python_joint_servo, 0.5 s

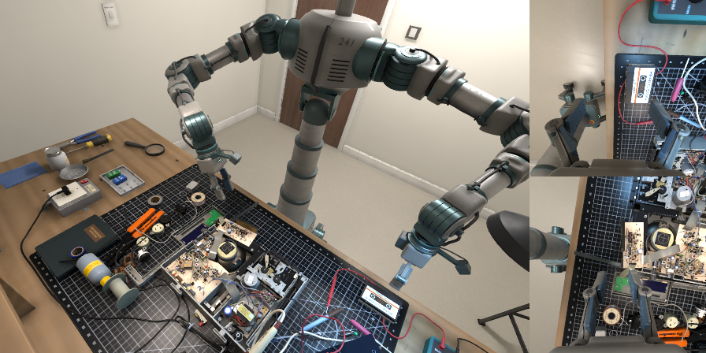R joints 58 40 -73 100 80 -72 -41, 458 -91 142, -4 39 -92, 100 9 0, 36. L joints 72 76 -99 104 76 -67 -66, 390 450 103, 0 4 -100, 99 -13 -1, 96. Torso joints 477. Base. Camera 915 268 710, -68 -34 -65, -52 85 10
right.servo_j([1.009, 0.690, -1.268, 1.746, 1.395, -1.255, -0.717])
right.gripper.move(0.036)
left.servo_j([1.256, 1.326, -1.727, 1.809, 1.332, -1.161, -1.150])
left.gripper.move(0.096)
torso.move(0.477)
base.move(0.000, 0.000, 0.000)

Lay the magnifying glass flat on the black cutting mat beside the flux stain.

right.servo_j([0.983, 0.967, -1.241, 1.828, 1.471, -1.291, -0.946])
right.gripper.move(0.039)
left.servo_j([1.258, 1.355, -1.722, 1.841, 1.334, -1.172, -1.151])
